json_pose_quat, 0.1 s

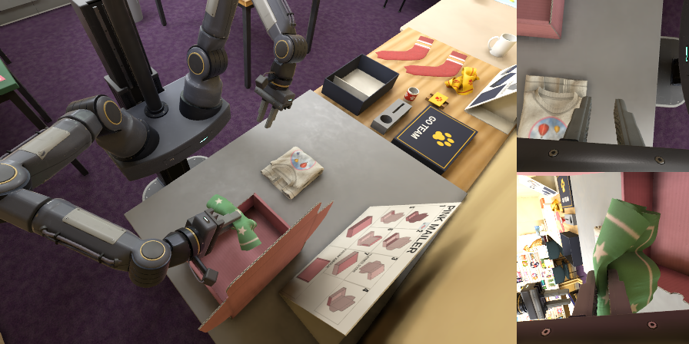R 557 -101 207, 0 88 -47, 0 -47 -88, 11. L 371 181 211, 0 -37 -93, -100 0 0, 26. Base. Camera 789 -251 832, -39 39 -83, 68 73 2
{"right": {"position": [0.557, -0.101, 0.207], "rotation": [0.513, -0.859, 0.000, 0.001], "gripper": 0.011}, "left": {"position": [0.371, 0.181, 0.211], "rotation": [0.135, 0.693, -0.695, 0.134], "gripper": 0.026}, "base": [0.000, 0.000, 0.000]}

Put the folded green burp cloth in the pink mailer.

{"right": {"position": [0.575, -0.081, 0.205], "rotation": [0.512, -0.859, 0.001, -0.001], "gripper": 0.006}, "left": {"position": [0.370, 0.180, 0.211], "rotation": [0.135, 0.693, -0.695, 0.135]}}
